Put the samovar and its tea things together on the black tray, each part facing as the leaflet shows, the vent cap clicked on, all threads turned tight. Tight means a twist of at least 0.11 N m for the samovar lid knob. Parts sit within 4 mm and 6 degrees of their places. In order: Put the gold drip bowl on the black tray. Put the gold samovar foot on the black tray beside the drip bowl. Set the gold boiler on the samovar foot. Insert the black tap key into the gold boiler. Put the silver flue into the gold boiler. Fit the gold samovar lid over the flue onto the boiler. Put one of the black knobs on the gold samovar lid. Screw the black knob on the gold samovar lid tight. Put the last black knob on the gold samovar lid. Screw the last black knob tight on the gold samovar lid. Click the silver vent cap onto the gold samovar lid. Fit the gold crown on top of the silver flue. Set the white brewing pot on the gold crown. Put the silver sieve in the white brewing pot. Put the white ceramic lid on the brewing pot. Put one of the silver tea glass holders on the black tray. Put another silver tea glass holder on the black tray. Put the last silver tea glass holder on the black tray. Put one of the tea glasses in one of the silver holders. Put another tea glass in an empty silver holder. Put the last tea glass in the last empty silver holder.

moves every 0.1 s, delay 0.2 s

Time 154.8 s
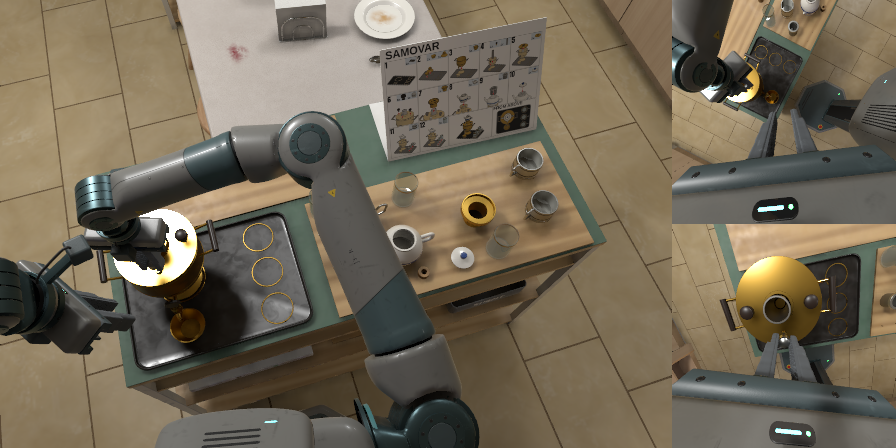C566 R412761347500600499600500496020e495680361 L422704306515597519579500439027e335653264

R501512500
R501513500
R501513500
R501513500
R501512499
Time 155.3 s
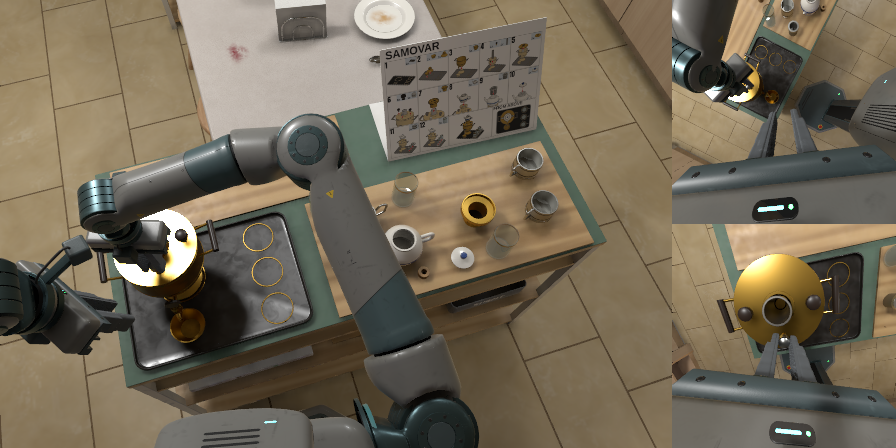C566 R412765347500600499600500496020e494682361 L422704306515597519579500439027e335653264

R501510499
R502507499
hold
hold
hold
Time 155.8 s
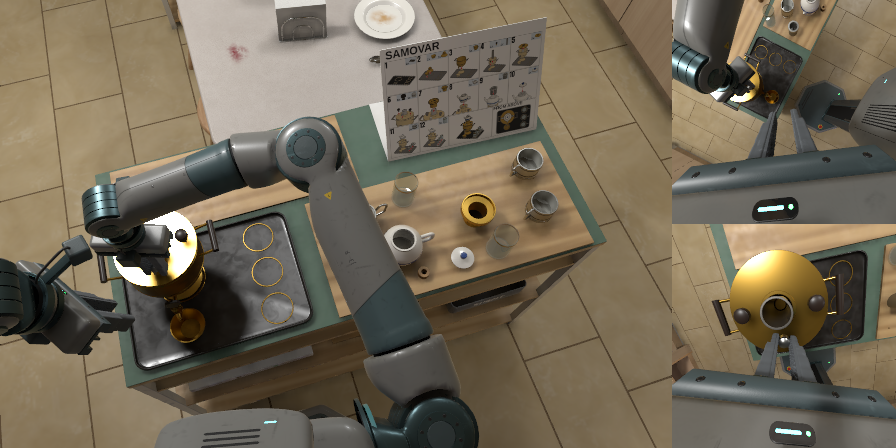C566 R412769347500600500600500496020e494685362 L422703306515597519579500439027e335653264

hold
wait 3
R503499500
hold
hold
hold
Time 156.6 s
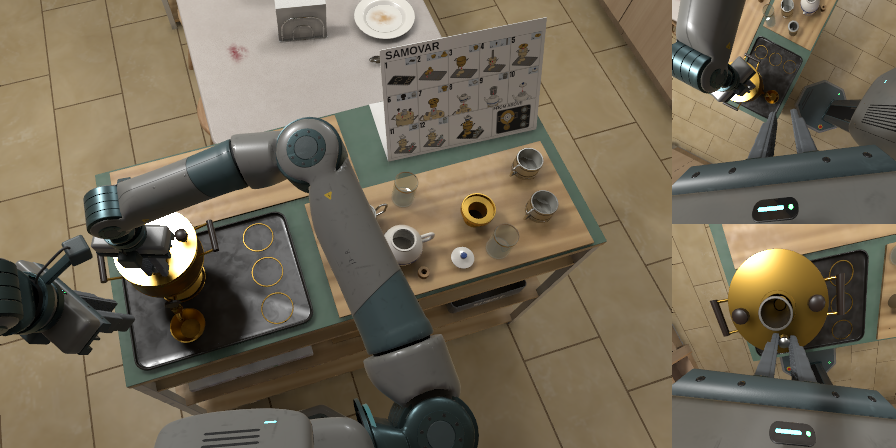C566 R412770348500600499600500496020e494685362 L422704306515597519579500439027e335653264

R502499499
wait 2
R502501499
R502503499
R502505499
R502505499
R502506499
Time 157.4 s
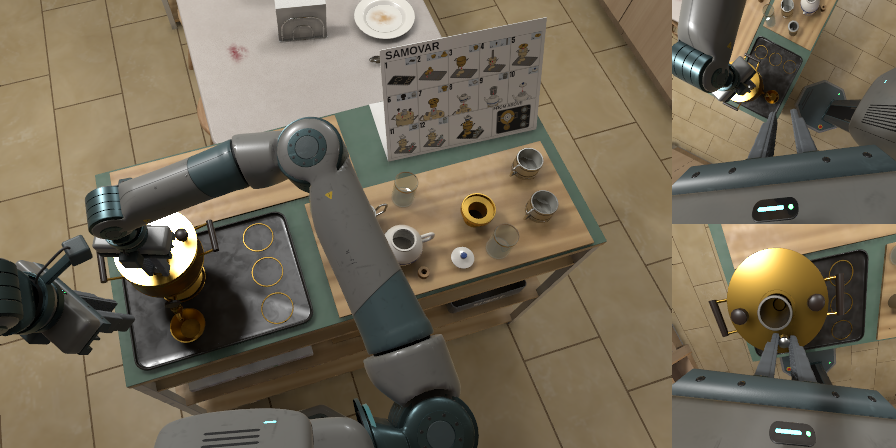C566 R412771348500600500600500496020e494686362 L422704306515597519579500439027e335653264

R502508499
hold
hold
R502504500
R502501500
R502498500
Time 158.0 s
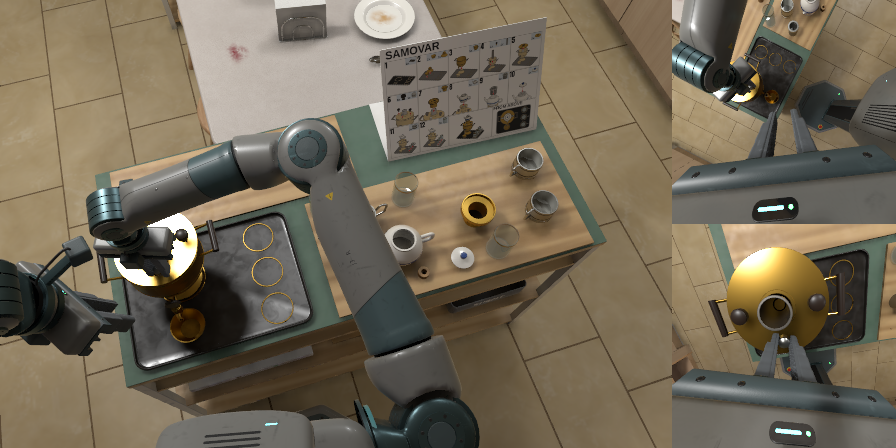C566 R412771347500600500600500496020e494686362 L422704306515597519579500439027e335653264

R502496499
R502495499
hold
hold
hold
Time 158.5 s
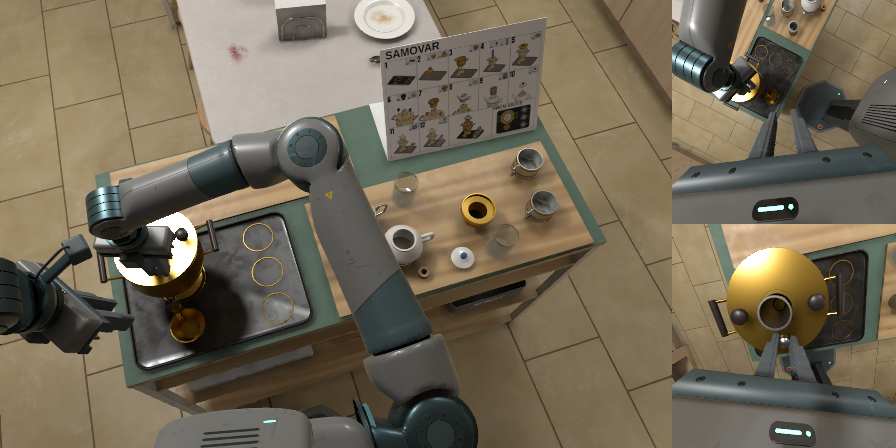C566 R412770348500600499600500496020e494686362 L422704306515597519579500439027e335653264

hold
hold
R500500500
R500502500501500500513
hold
R500501499
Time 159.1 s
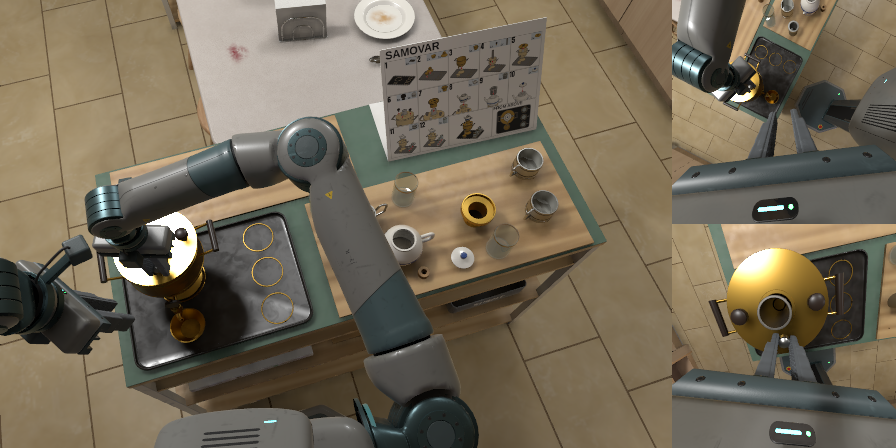C566 R412770348500600500600500496033e494686362 L422703306515597519579500439027e335653264

hold
R501498499
R503487499
R504473499
R505456500
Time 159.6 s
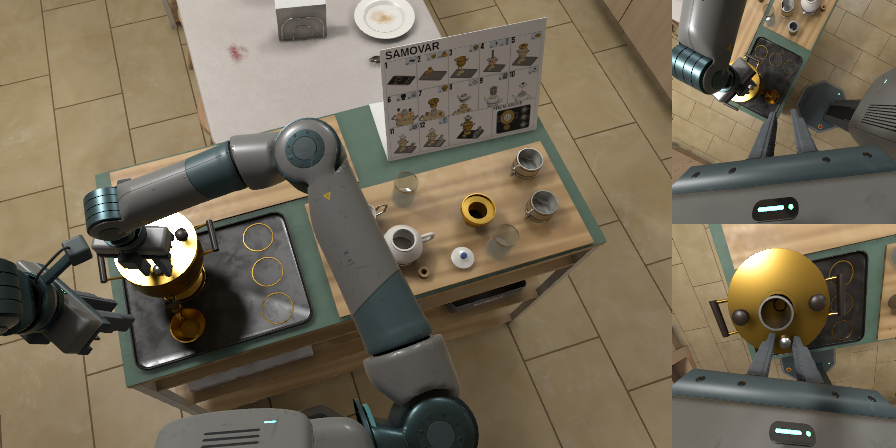C566 R412770348500600500600500496033e494685362 L422704306515597519579500439027e335653264

R509447501e512470496
R524447505e525469500
R541455511500500500540e541472505
R557471516500500500540
R566487519499500500540
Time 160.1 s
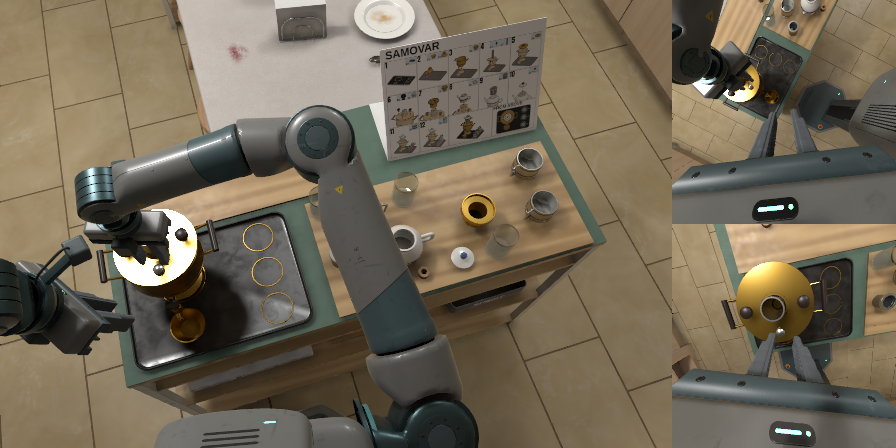C566 R417752349500600501600500496044e501674362 L422704306515597519579500439027e335653264

R570501520499500500529
R570510520
R569516519
R569520518
R569521518
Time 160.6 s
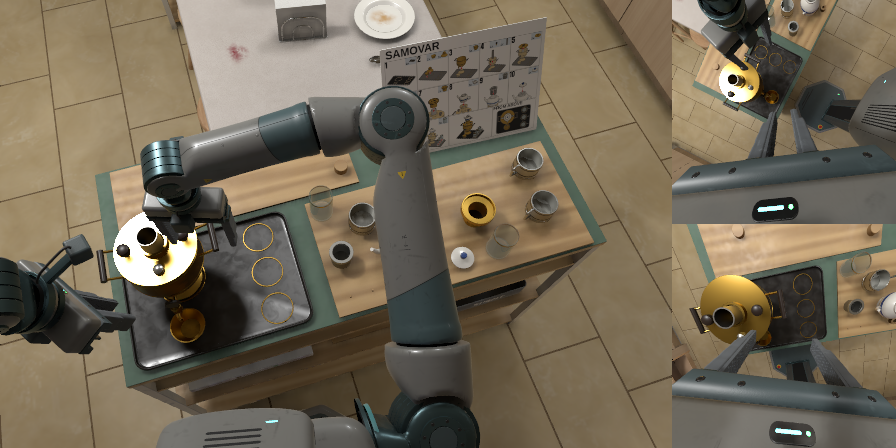C566 R444751357499600500600501496102e528673367 L422704306515597519579500439027e335654264

R569522519
R569522519e565516497
R569522519e565515493
R569522519
R568522519
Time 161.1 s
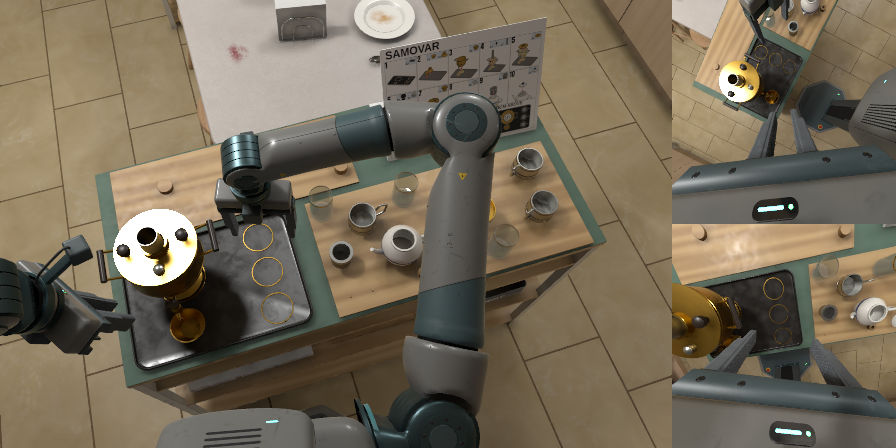C566 R471760366499600500600501496102e556680367 L422704306515597519579500439027e334654264

R568522519
R568521519
R568521519e558519478
R568522519e556518475
R568522518e553518473
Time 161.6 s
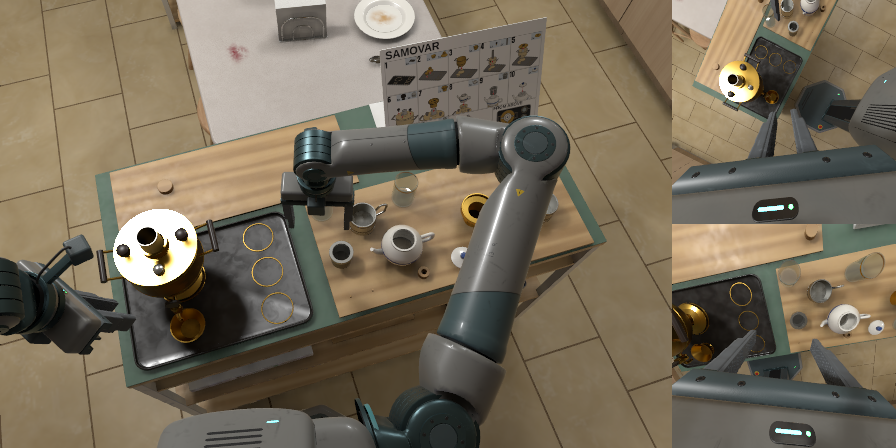C566 R496768373499600500600501496102e577686362 L423703306515597519579500439027e334654264

R568522518e550518471
R568521519
R568521519
R568522519
R568522518
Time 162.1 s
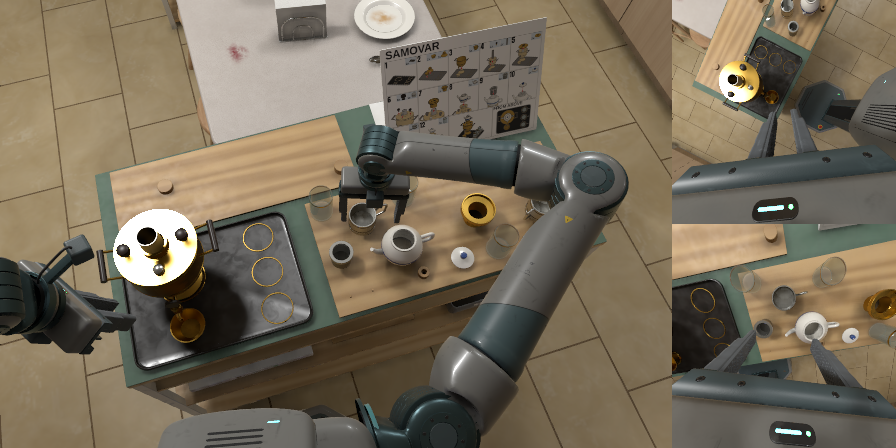C566 R526779382499600499600501496102e603695348 L423704306515597519579500439027e334654264

R568522519e531513471
R567521519
R567521519
R567522519
R567523519
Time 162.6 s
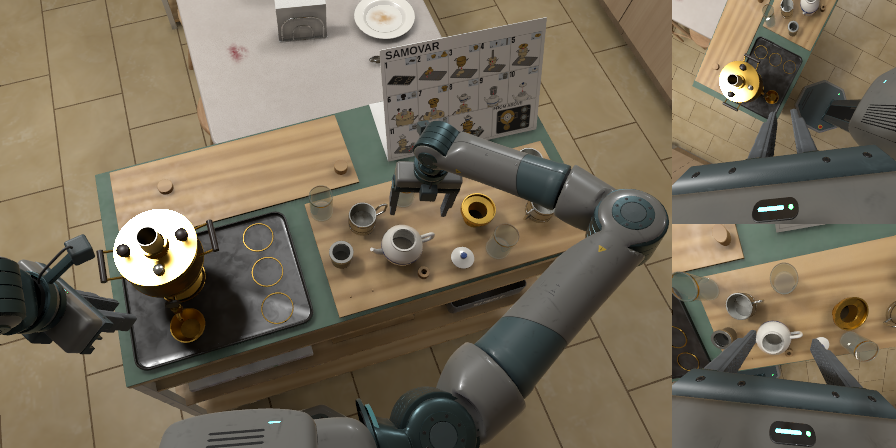C566 R553788390499600499600501496102e616701336 L423703306515597519579500439027e335654264

R567524518
R565525518e510508487
R562527517
R551527514
R537526510
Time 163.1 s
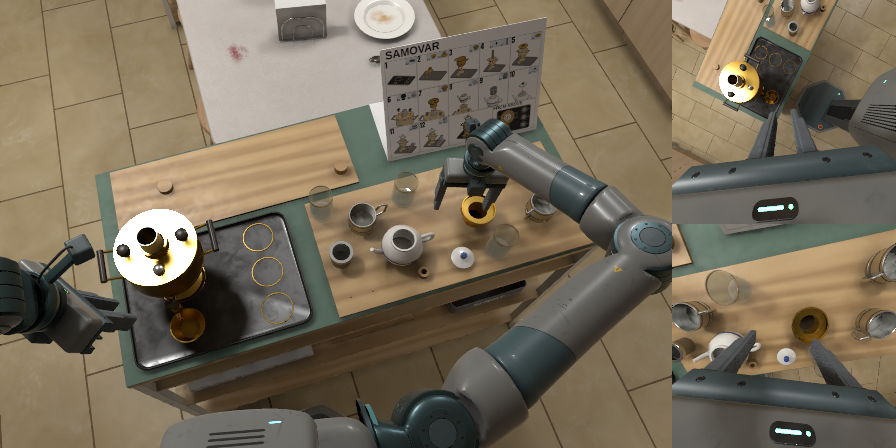C566 R580798398499600499600501496102e623706329 L423703306515597519579500439027e335654264

R520518505
R509509502
hold
hold
hold
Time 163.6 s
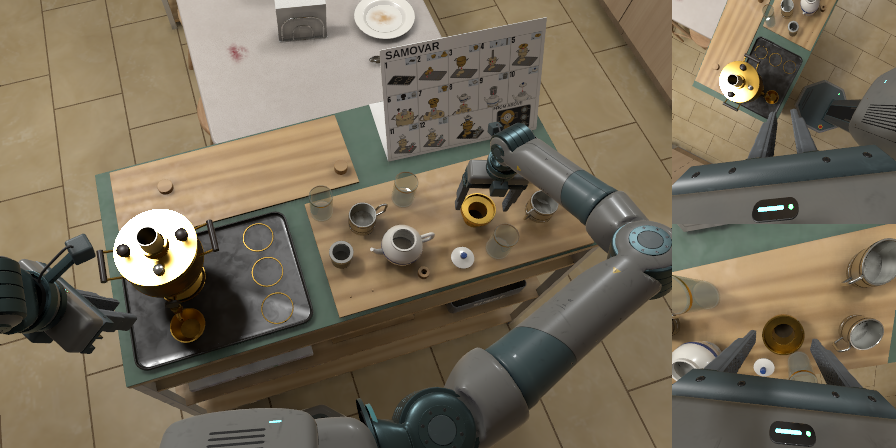C566 R589805401500600500600500496102e623708328 L423703306515597519579500439027e334654264

hold
hold
hold
R497498499
R496498498
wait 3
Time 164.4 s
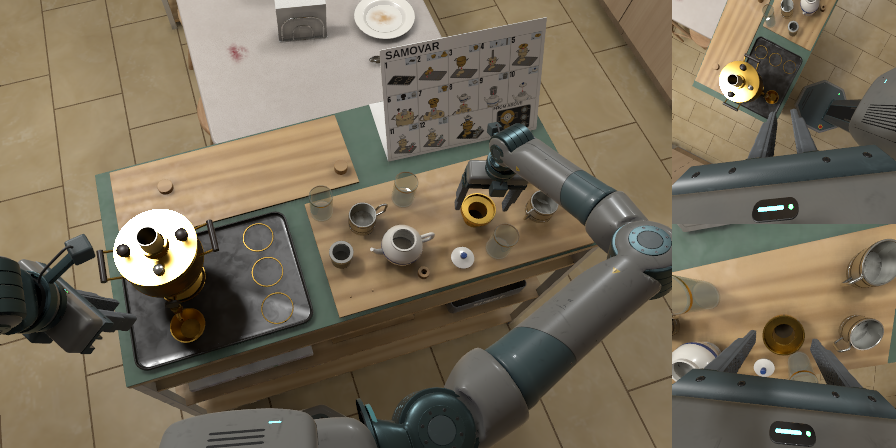C566 R589805401500600500600500496102e623708328 L423703306515597519579500439027e335654264

hold
R500507500
R500516501
R500523501
R500524501
R500517500
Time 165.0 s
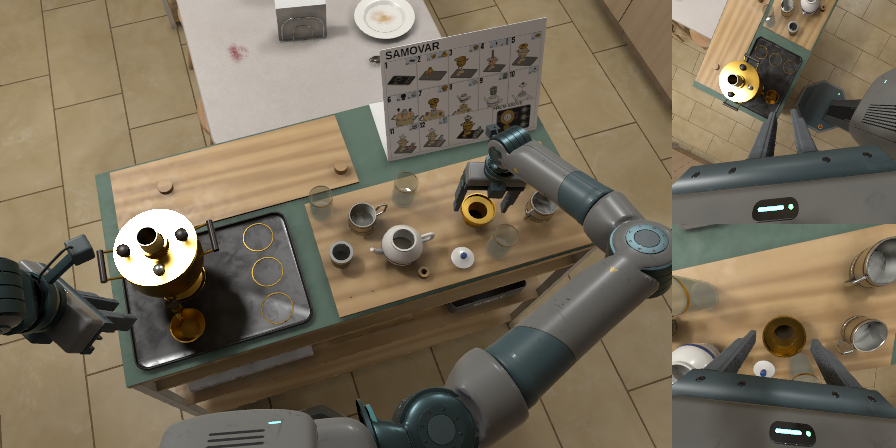C566 R589808401500600500600500496102e622709329 L423703306515597519579500439027e335654264

hold
hold
R499499498501500500460
R499498498501500500460
R499498499500500500460
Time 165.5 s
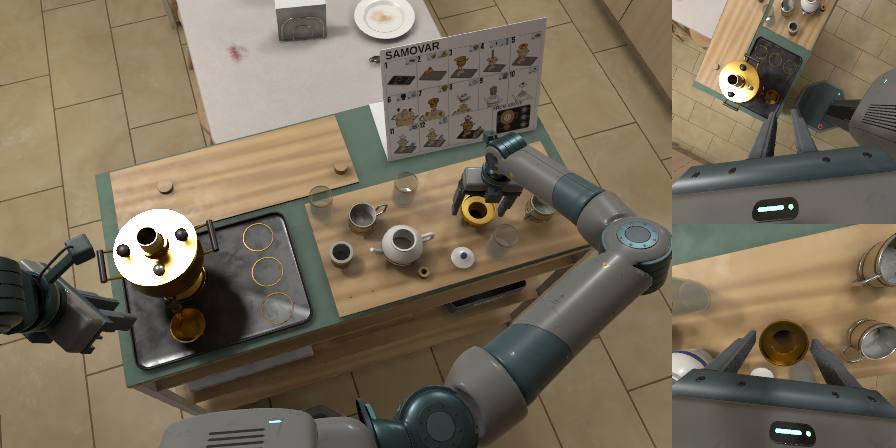C566 R589814401500600500600500496102e621711331 L423703306515597519579500439027e335654264

R500498499500500500490
R499497499500500500490
R499488499500500500490
R496477498
R484464496
